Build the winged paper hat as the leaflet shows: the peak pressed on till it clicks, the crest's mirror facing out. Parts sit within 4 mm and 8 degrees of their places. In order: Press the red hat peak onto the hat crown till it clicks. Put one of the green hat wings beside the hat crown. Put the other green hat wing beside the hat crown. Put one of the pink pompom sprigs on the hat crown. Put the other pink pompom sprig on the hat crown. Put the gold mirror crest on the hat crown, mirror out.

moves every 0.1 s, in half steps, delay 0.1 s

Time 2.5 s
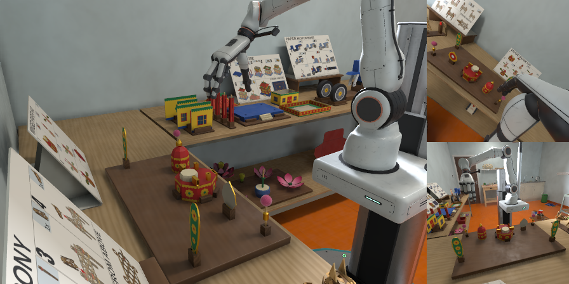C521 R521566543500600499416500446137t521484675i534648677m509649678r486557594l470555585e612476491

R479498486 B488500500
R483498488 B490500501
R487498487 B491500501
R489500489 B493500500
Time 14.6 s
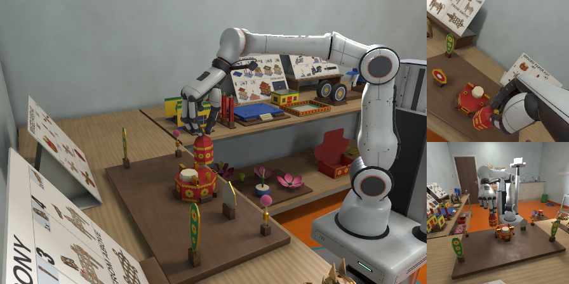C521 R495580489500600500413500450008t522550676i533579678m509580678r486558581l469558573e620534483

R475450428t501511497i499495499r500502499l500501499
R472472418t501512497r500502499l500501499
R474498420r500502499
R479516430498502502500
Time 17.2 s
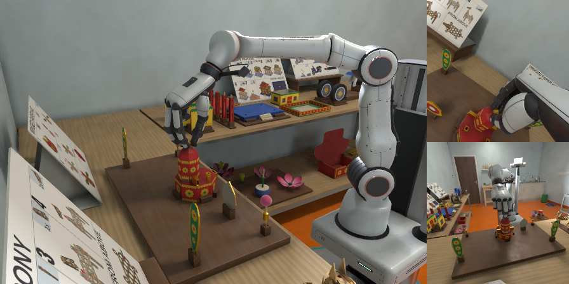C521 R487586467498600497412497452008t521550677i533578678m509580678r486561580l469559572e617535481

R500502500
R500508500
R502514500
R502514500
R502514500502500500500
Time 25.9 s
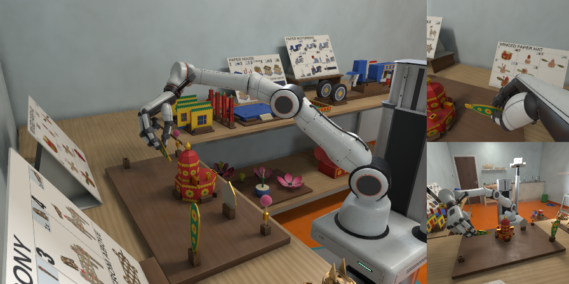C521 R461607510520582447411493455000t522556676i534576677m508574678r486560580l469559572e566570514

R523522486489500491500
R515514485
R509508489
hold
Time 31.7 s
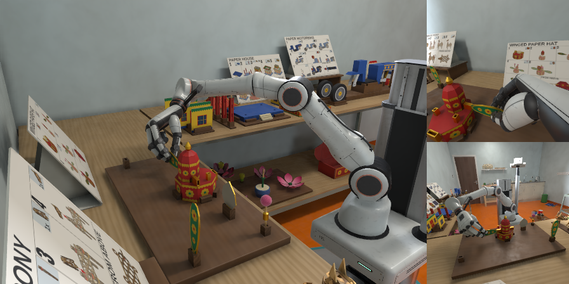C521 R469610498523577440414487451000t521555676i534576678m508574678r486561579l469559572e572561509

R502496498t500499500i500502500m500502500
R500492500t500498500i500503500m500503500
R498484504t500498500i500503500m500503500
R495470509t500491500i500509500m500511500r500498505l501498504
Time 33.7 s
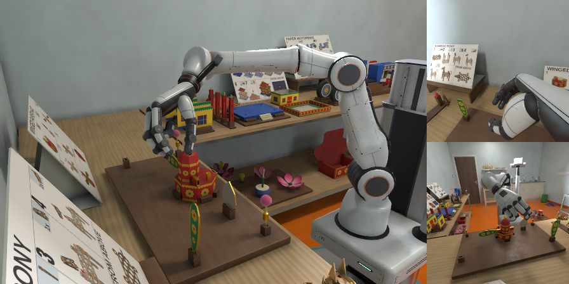C521 R485580429520580444413489453034t521539676i534594678m509594678r486557594l470555585e602538481

R532528392
R527534409502502502500
R523534423
R515526448
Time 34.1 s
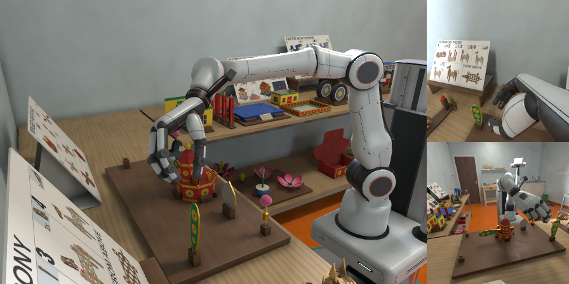C521 R490587410519581445412489453034t521539676i534594678m509594678r486557594l470555585e607537477

R509516471
R505506487
hold
hold
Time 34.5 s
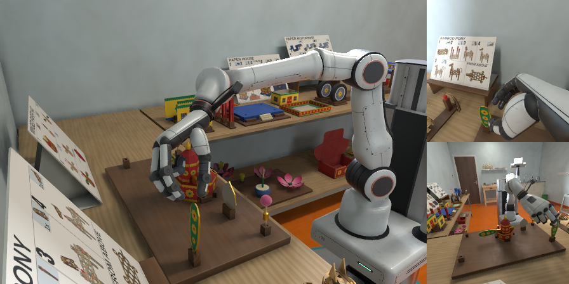C521 R492590404519581445412489453034t521539676i534594678m509594678r486557594l470555585e608537476

hold
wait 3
R500500502
hold
hold
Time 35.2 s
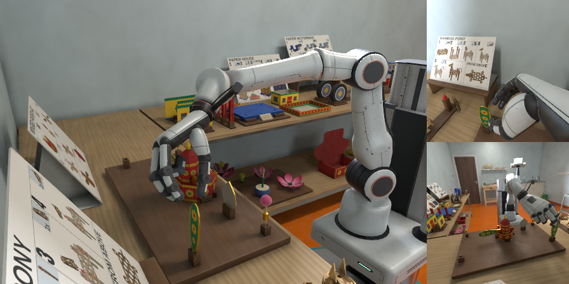C521 R491590404519581445412489453034t521539676i534594678m509594678r486557594l470555585e608537477

hold
R500500496502502498500t500505500i500497500m500495500
R497502488
R500504478502502496500i500497500m500495500
R503506472502502496500t500504500i500497500m500495500
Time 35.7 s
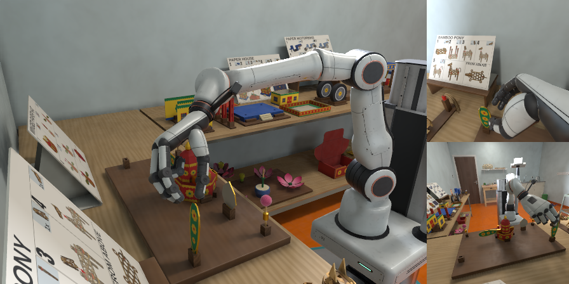C521 R491591402519582445412490454026t521543676i534591678m509589678r486557594l470555585e606537476

R509508469502502498500t500504500i500497500m500495500
R513506473t500504500i500497500m500495500
R514504481500500500500t500504500i500497500m500495500
R509502489t500504500i500497500m500495500
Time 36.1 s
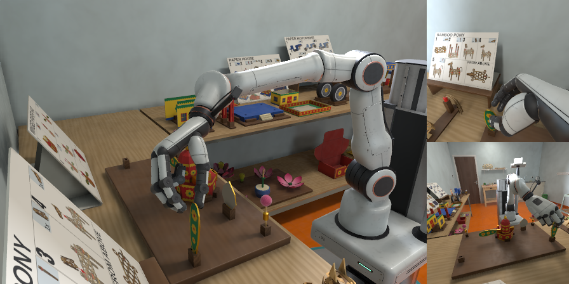C521 R493592396521582446411493455017t521547676i534588678m509584678r486557594l470555585e607537474

R506500495t500504500i500497500m500495500
Rt500504500i500496500m500495500
Rt500504500m500495500
Rt500504500i500496500m500495500
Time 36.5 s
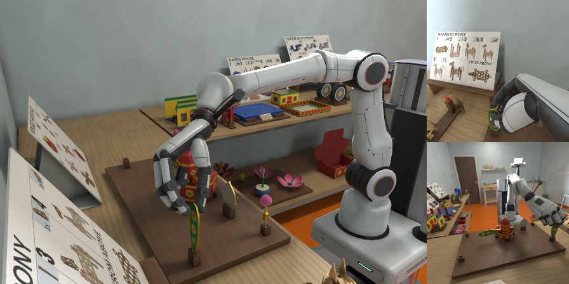C521 R493593395521582446411493455007t521552677i534584678m509577678r486557594l470555585e607537474

Rt500504500i500496500
Rt500502500i500496500m500499499
Rt500499500i500496500m500500499
Ri500496500
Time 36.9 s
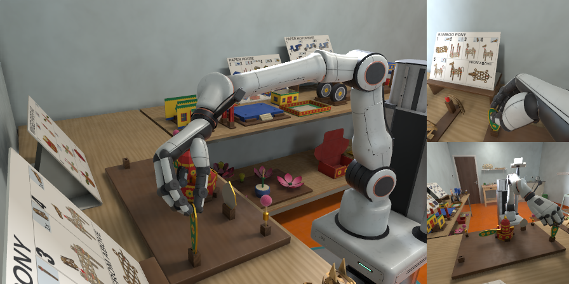C521 R493593395521582446411493455002t522554677i534579678m509575678r486557594l470555585e607537474

Ri500496500
Rt500502499
Rt500509497i499499499m499497498r500501498l500500499
Rt501516495i499496498m499494497r500500496l500500496
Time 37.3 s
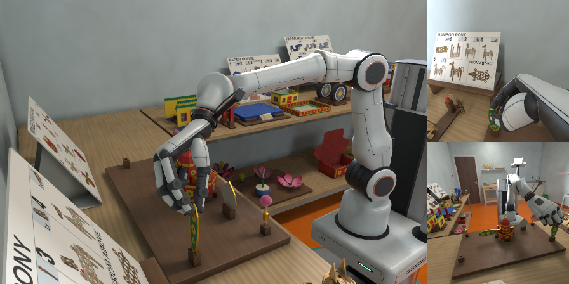C521 R493593395521582446411493455000t521554676i534576678m509575678r486557594l470555585e607537474

Rt502520493i498494497m499491496r500500496l501500496
Rt502518494i498493497r500500496l501501496
Ri498492497r499500496l501501496
Rr499500496
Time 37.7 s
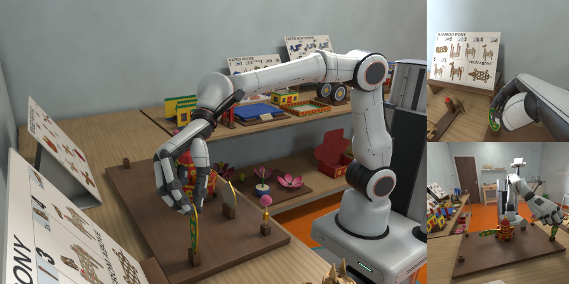C521 R493593395521582446411493455000t521556676i533576677m509575677r486557589l470556580e607537474

Rr500501496l500501497
Rr500501496l500501497
hold
R502496500r500501496l500501497
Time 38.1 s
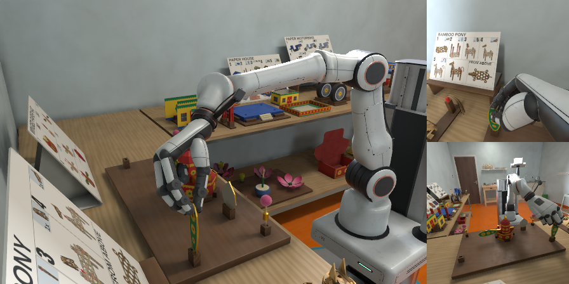C521 R493593395521582446411493455000t521556676i533576677m509575678r486558584l470557576e607537474

R502490500
R502482502
R502466502r499502498l500501498
R502454502
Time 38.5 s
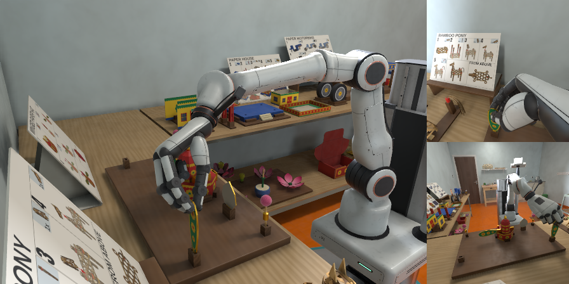C521 R493590395521582446411493455000t521556676i533576677m509575678r486558581l469558574e607537474

R505450506506500503500
R511456509517500508500r500502499
R522472516530500517500
R528492521540500522500
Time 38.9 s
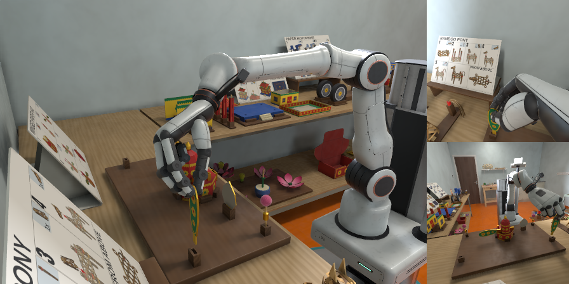C521 R495581397515589457411493454000t521556676i533576677m509575677r486561579l469559572e611536475

R535508527551498527500
R539518528557498533500
R539520528557500533500
R537522529555500531500
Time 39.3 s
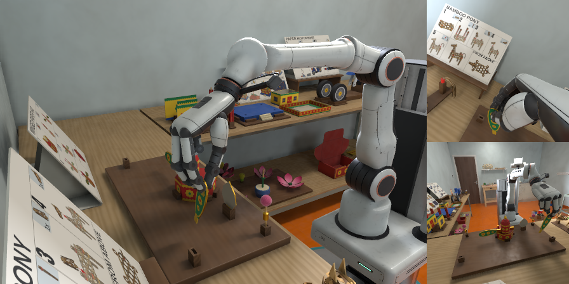C521 R501585404497599490413492452000t521556676i533576677m509575677r486561579l469559572e623534477

R535524527555498529500
R535526527553498527500
R535528527553498527500
R535530527555498529500
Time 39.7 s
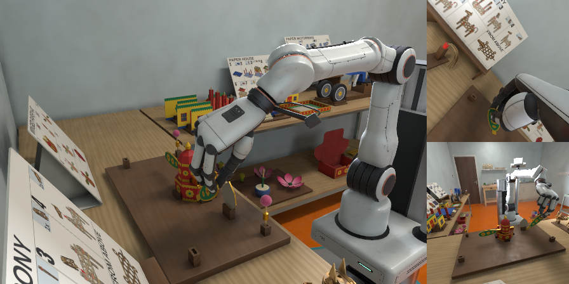C521 R507590412476593528414494449000t521556676i533576677m509575677r486561579l469559572e630534481

R533530527555500529500t501516494m499491495
R531530527551500525500
R526528524544500522500
R520522518534500515500
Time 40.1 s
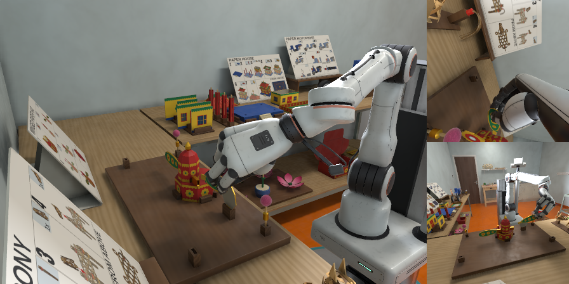C521 R514595421457566562416496446000t521556676i533576677m509574677r486561579l469559572e631534482

R513516511521500508500
R507508507510500503500
hold
hold
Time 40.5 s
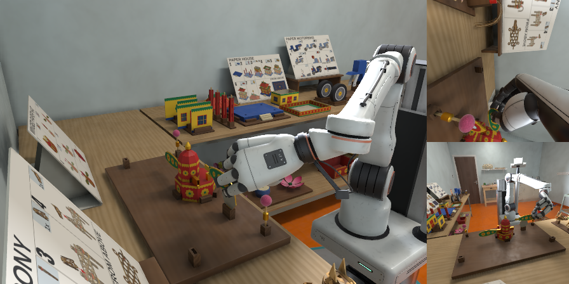C521 R515596422454558568416497446000t521556676i533576677m509574677r486561579l469559572e630534481

hold
hold
hold
hold
R496508500502500498500
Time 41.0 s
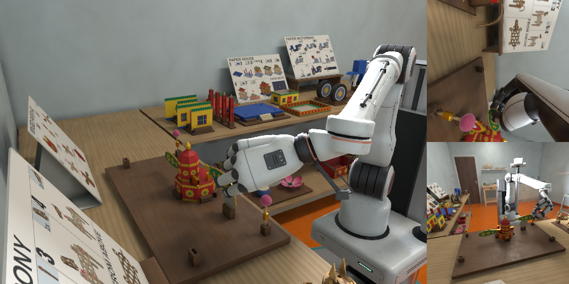C521 R515596422455558568416498446000t521556676i533576677m509574677r486561579l469559572e630534481

R492520501
R486538501504498496500
R482550504503498494500
R484550504503498494500
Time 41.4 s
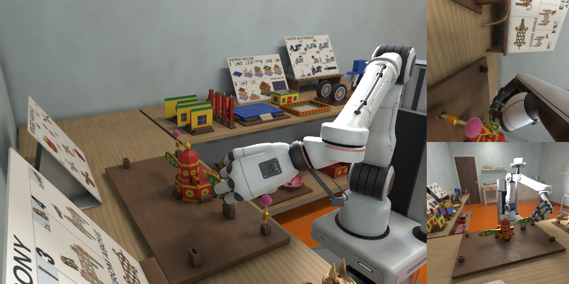C521 R513604423456558569416502445000t521556676i533576677m509574677r486561579l469559572e627534477

R492540501
R498524500
R500514502
hold
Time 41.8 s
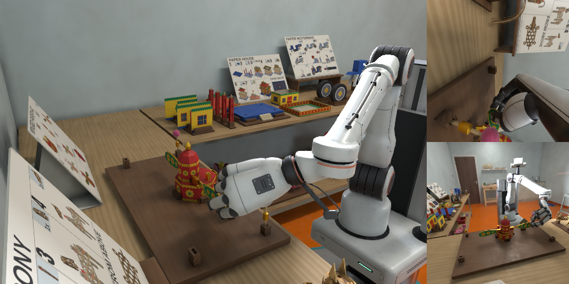C521 R511611423457558570417504445000t521556676i533576677m509574677r486561579l469559572e626534475

hold
hold
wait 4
R498498502
R496498502
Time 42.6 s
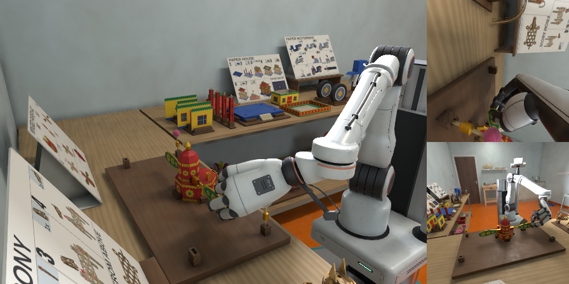C521 R511611423457558569417504445000t521556676i533576677m509574677r486561579l469559572e626534475

R496498504
R497498506
R495498509t500516495
R495498511
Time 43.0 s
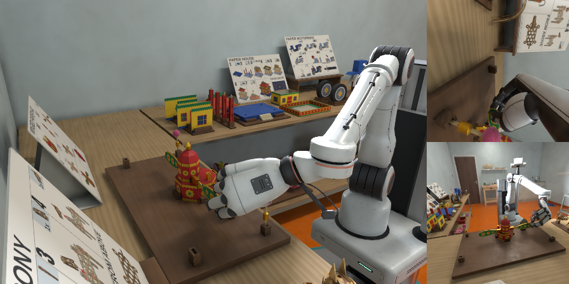C521 R510610424457558569417504445000t521556676i533576677m509574677r486561579l469559572e626534475

R497498508
hold
R500500502
hold
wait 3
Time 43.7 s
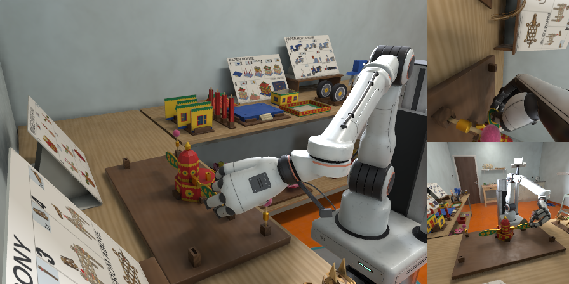C521 R510610425457558569417504445000t521556676i533576677m509574677r486561579l469559572e626534476

R500498502
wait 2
R498498502
R496498504
R495500509
R495500513
R495498515
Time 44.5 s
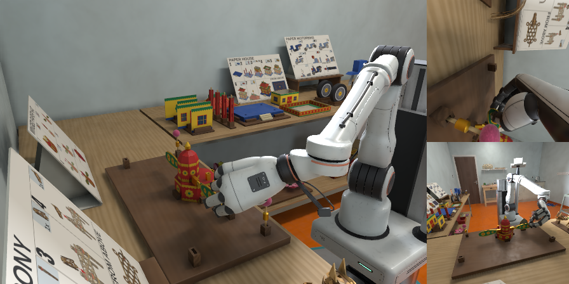C521 R509610426457558569417504445000t521556676i533576677m509574677r486561579l469559572e626534476

R493498515
R493500513
R495500513
R497498510
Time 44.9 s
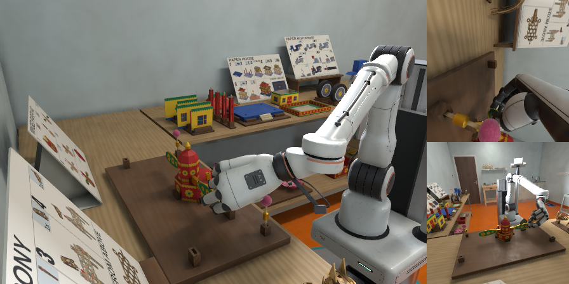C521 R507611429457558569417504445000t521556676i533576677m509574677r486561579l469559572e627534477

R497498508
hold
hold
hold
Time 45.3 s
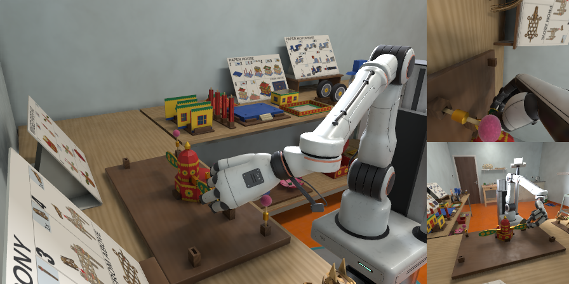C521 R507610430457558569417504445000t521556676i533576677m509574677r486561579l469559572e627534477

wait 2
Rt500508498i499496499m500496498
R500498502t500501500i500499500m500499500
R502492500t500499500i500501500m500501500
R504484496498502500500t500499500i500502500m500502500
R507470489t500498499i500503499m500502499
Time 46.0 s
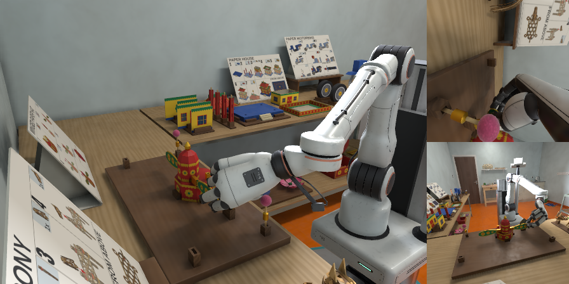C521 R507608429457558569416503445002t521554677i533578678m509576678r486561579l469559572e627534478

R512456483496500496500t500498500i500503500m500503500
R524444482485502491500t500492500i500508500m500510500r500498505l501498505
R535442485474504484500t500487501i500514501m500515501l500498504
R547448489464504477500t500483500i500516500m500518500r500497510l501497508
